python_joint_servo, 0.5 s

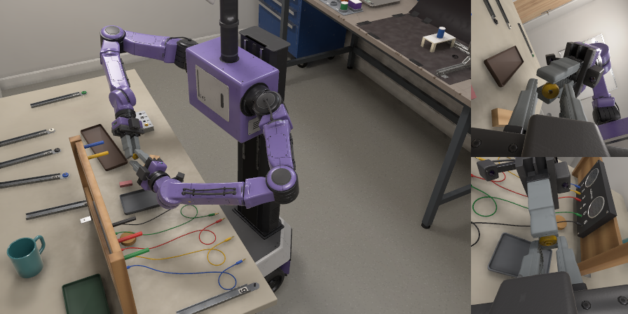R joints 106 47 71 121 -90 -22 -22, 479 32 175, 32 80 -50, 83 1 55, 21. L joints 63 59 102 105 7 -53 -31, 478 58 175, 0 -100 2, -55 2 84, 32. Torso joints 679. Base. Camera 962 1199 1169, -47 -61 -64, -79 62 0
right.servo_j([1.849, 0.816, 1.238, 2.117, -1.573, -0.378, -0.375])
right.gripper.move(0.021)
left.servo_j([1.098, 1.038, 1.783, 1.838, 0.125, -0.928, -0.538])
left.gripper.move(0.032)
torso.move(0.679)
base.move(0.000, 0.000, 0.000)

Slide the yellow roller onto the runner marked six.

right.servo_j([1.847, 0.819, 1.238, 2.119, -1.580, -0.375, -0.374])
right.gripper.move(0.013)
left.servo_j([1.099, 1.038, 1.783, 1.840, 0.123, -0.925, -0.537])
left.gripper.move(0.013)
